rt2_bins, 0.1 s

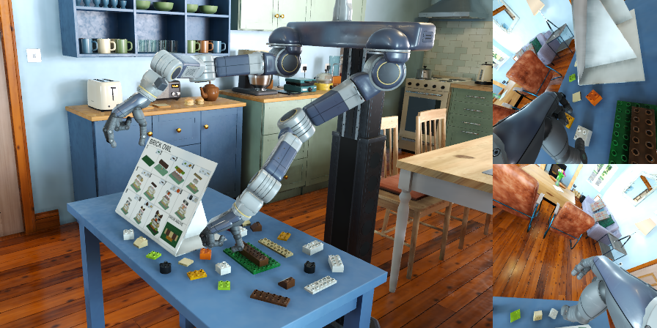R 712 -167 341, 0 0 -100, 92 -38 0, 60, tips 15 10 124, 24 84 125, 6 84 125, -10 40 67, -21 39 60. L 556 69 57, -1 0 -100, -65 76 0, 34, tips 16 -13 110, 15 -80 110, 7 -44 75, -10 -40 66, -22 -39 59. Base. Camera 1239 975 641, -62 -73 -28, -77 64 3

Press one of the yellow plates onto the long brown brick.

0 128 128 128 128 128 128 96 128 128 128 128 128 128 128 128 128 128 128 128 128 128 128 136 127 128 128 127 142 164 128 128 128 128 128 128 128 128 128 128 128 128 128 128 128 128 128 128
